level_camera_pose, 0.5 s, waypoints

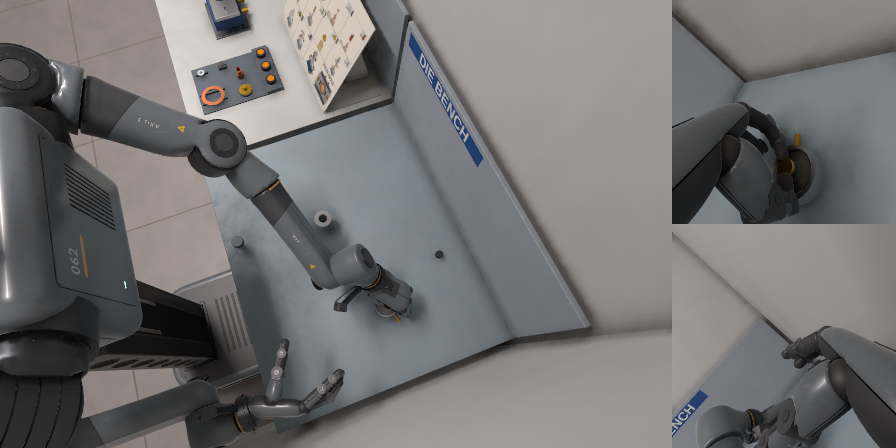R -70 774 1, 47 6 88, 88 -4 -47, 96, tips 17 -13 122, 29 106 124, 6 107 125, -18 107 121. L 106 975 136, 1 100 0, -93 1 38, 6, tips 17 -29 107, 25 -60 108, 6 -44 64, -13 -42 57. Camera 1772, -3 94 34, 100 3 0
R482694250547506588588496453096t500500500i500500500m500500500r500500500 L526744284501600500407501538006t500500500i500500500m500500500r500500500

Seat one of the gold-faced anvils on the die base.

R483694250 L526745284500600501407500537011t500504500i500497500m500500501
